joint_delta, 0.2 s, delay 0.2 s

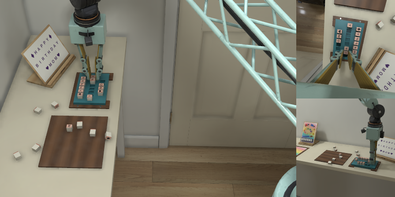R joints 51 64 77 0 39 39, 626 -723 42, 0 0 -100, 100 0 0, 21. Torso joints 243. Base. Camera 406 424 1035, 1 -71 -70, -100 -2 1

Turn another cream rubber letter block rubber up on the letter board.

R500494502500503500511 B500500500
